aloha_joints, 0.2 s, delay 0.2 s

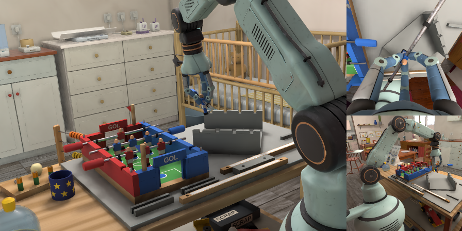R joints 95 36 78 2 66 100, -94 -580 162, -16 0 -99, -95 28 15, 14, tips 0 -11 148, 14 10 148, -14 10 148. Torso joints 163. Base. Camera 519 505 489, -41 -87 -29, -89 44 -7
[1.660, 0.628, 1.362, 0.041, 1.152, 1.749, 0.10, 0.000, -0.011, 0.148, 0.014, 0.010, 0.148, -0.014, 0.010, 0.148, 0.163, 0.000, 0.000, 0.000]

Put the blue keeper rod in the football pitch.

[1.612, 0.516, 1.442, 0.043, 1.183, 1.000, 0.00, 0.000, 0.011, 0.136, 0.003, -0.003, 0.140, -0.004, -0.006, 0.140, 0.163, 0.000, 0.000, 0.000]
